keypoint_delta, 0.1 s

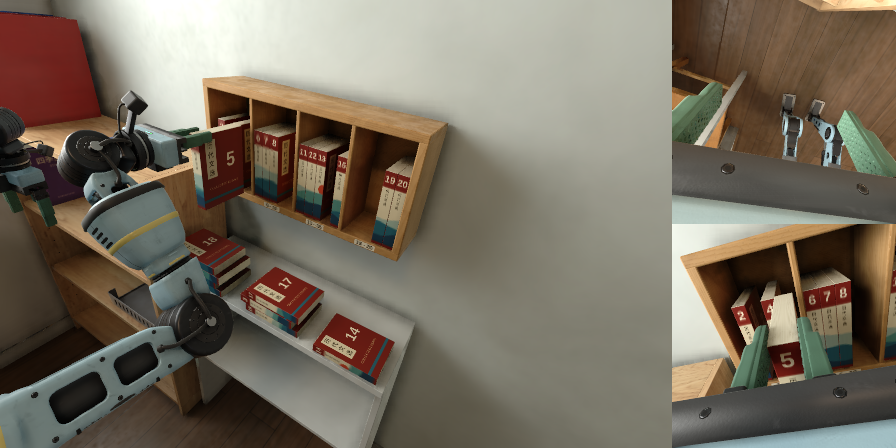R -256 219 655, 50 1 87, 87 0 -50, 26. L -679 463 670, 0 100 0, 93 0 -36, 110. Base. Camera 685, 6 52 85, 99 -12 0

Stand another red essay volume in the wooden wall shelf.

R507497509522502487477502513 L500500500 B500500500
